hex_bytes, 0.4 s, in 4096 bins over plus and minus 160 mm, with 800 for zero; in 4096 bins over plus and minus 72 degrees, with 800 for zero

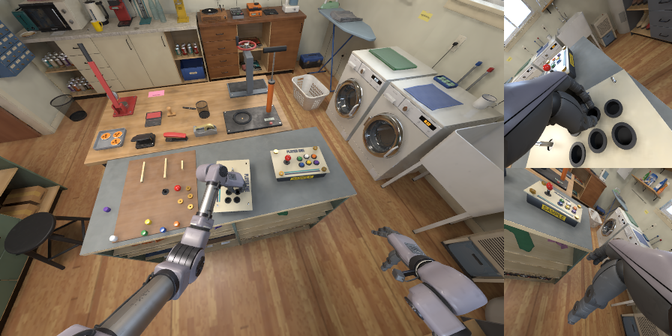R 459 661 82, 0 100 0, 20 0 98, 96, tips 15 -12 123, 26 105 124, 5 106 125, -16 106 122, -40 102 103. L -74 781 366, 1 100 1, -97 2 -22, 14, tips 15 -32 125, 22 -61 125, 5 -60 124, -11 -40 66, -27 -38 59. Base. Head 11 57. Camera 855, 0 84 54, 100 0 0

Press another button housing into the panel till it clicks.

8008008008008008000008008008008008008008008008008008008008008008007A3874721800800800FFF8007F38068008028008008088027FF7FF7D27FF80A7DF800800800800800
